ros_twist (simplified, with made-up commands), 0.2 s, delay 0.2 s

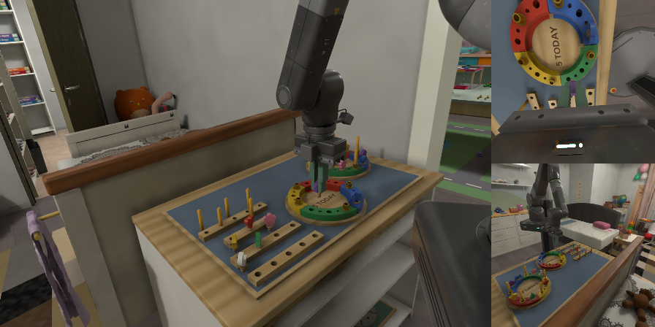R 365 288 103, 0 0 -100, -55 -83 0, 9. Base. Camera -276 232 439, 87 32 -39, 31 -95 -9

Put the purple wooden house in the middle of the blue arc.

twist: {linear: {x: 0.153, y: -0.148, z: 0.010}, angular: {x: 0.00, y: 0.00, z: 0.00}}
gripper: {position: 0.000}
cmd_vel: {linear: {x: 0.000, y: 0.000}, angular: {z: 0.00}}
